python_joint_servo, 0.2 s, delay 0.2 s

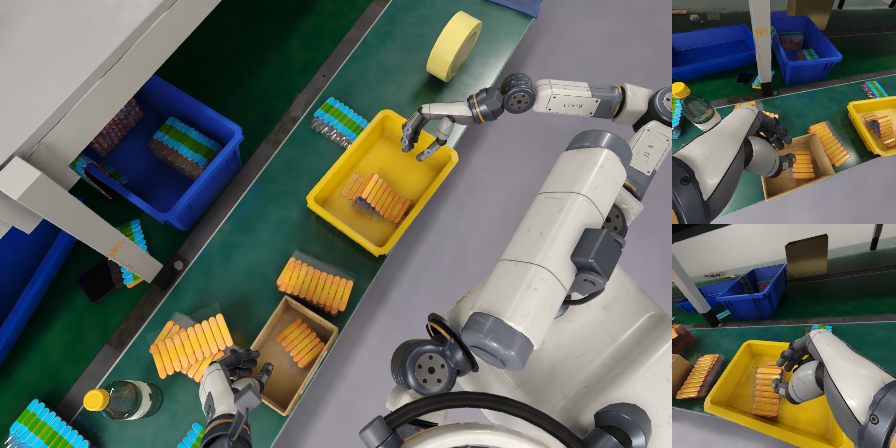R joints 100 81 -102 125 -67 33 -146, 388 -110 943, -17 72 -67, 97 23 0, 18, tips 15 30 124, 21 63 126, 4 64 125, -13 64 121, -27 66 109. L joints 100 130 -65 115 124 -87 28, 222 379 1025, 6 -62 -79, -92 -33 19, 13, tips 15 -32 125, 21 -61 125, 4 -61 125, -13 -61 121, -27 -63 109. Torso joints 469. Camera 101 311 1796, 28 -21 -94, -61 -79 -1
right.servo_j([1.740, 1.418, -1.779, 2.180, -1.172, 0.568, -2.554])
right.gripper.move(0.018)
right.move_thumb(0.015, 0.030, 0.124)
right.move_index(0.021, 0.063, 0.126)
right.move_middle(0.004, 0.064, 0.125)
right.move_ring(-0.013, 0.064, 0.121)
right.move_little(-0.027, 0.066, 0.109)
left.servo_j([1.737, 2.274, -1.139, 2.010, 2.166, -1.522, 0.495])
left.gripper.move(0.013)
left.move_thumb(0.015, -0.032, 0.125)
left.move_index(0.021, -0.061, 0.125)
left.move_middle(0.004, -0.061, 0.125)
left.move_ring(-0.013, -0.061, 0.121)
left.move_little(-0.027, -0.063, 0.109)
torso.move(0.469)

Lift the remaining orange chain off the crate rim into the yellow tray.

right.servo_j([1.830, 1.423, -1.666, 2.153, -1.091, 0.728, -2.491])
right.gripper.move(0.019)
left.move_thumb(0.015, -0.033, 0.125)
left.move_index(0.022, -0.061, 0.125)
left.move_middle(0.003, -0.060, 0.125)
left.move_ring(-0.012, -0.061, 0.121)
